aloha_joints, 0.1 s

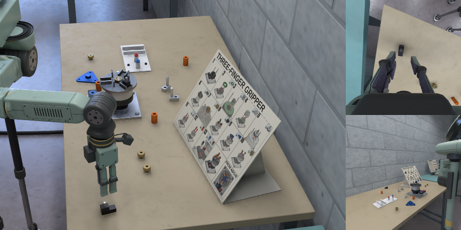R joints 94 103 -85 83 -77 96 -42, 586 -439 103, 0 1 -100, -55 84 1, 38. Torso joints 619. Base. Camera 825 -1555 1139, -4 81 -58, 100 7 3
[1.634, 1.801, -1.486, 1.455, -1.344, 1.681, -0.733, 0.31, 0.619, 0.000, 0.000, 0.000]

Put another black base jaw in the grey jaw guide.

[1.635, 1.778, -1.518, 1.450, -1.374, 1.642, -0.654, 0.31, 0.619, 0.000, 0.000, 0.000]
